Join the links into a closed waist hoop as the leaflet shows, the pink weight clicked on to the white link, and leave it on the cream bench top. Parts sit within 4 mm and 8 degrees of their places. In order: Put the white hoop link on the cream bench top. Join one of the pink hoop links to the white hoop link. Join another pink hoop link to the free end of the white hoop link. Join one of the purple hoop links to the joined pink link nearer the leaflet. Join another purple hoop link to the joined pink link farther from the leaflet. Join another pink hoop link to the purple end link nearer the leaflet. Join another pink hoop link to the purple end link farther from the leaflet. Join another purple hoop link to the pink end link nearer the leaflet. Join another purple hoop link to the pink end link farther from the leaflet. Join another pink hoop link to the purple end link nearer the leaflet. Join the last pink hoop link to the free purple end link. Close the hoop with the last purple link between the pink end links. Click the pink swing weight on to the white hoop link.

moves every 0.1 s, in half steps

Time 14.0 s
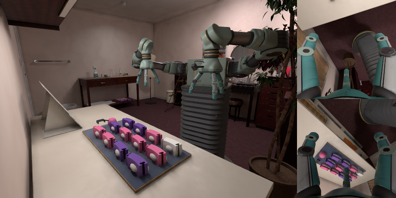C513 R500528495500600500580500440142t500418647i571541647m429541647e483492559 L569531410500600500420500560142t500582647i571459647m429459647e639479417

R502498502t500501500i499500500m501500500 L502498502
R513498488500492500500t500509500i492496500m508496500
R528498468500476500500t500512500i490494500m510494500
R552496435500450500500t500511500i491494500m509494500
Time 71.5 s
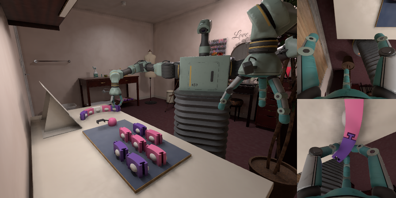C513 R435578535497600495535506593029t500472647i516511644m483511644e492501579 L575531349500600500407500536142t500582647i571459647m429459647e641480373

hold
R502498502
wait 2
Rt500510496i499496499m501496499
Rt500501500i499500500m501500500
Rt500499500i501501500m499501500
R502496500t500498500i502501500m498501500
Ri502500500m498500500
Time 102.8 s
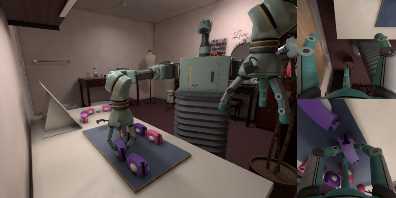C513 R475574378500600500410500544027t500480644i523515647m482504643e462516448 L576531348500600500407500536142t500582647i571459647m429459647e641480373

R497422506500502500500
R490414517500508502500
R469422546500528502500
R445440577500548502500m512501496
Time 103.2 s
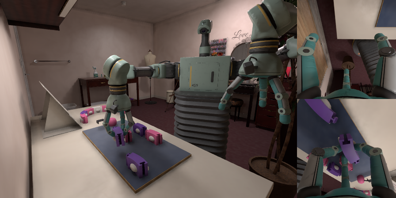C513 R473561381500600500413500549027t500481644i523515647m482504643e460508450 L576531349500600500407500536142t500582647i571459647m429459647e641479373

R420464607500570502500e449498595
R408480620500584502500e449510609
R405490627500596504500e454518615
R405494627502604504500e464512613
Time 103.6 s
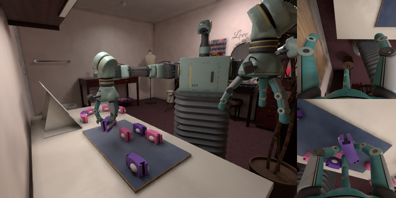C513 R455557403498600500452499587027t500481644i523515647m482504643e451508470 L575531349500600500407500536142t500582647i571459647m429459647e641480373

R407496626502608504500
R407498626502610504500
R407496626504610503500
R407496626504612503500
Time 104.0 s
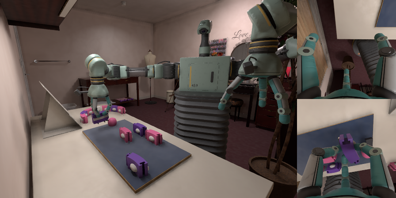C513 R438557425497600504517497599027t500481644i523515647m482504643e446509490 L575531349500600500407500536142t500582647i571459647m429459647e641480373

R405496625504610503500i480485490m513502496
R407496624504608501500
R407498626504602501500
R407500624504598501500
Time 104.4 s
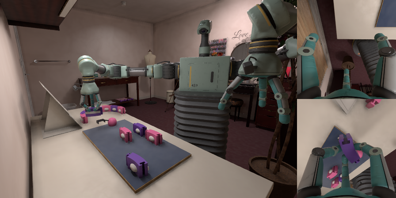C513 R421557447500600507574495568027t500481644i524515647m483505643e446509507 L575531349500600500407500536142t500582647i571459647m429459647e641480373

R410510620504586501500
R419520609504574500500
R441532580502552500500
R466536549502530502500i478487489
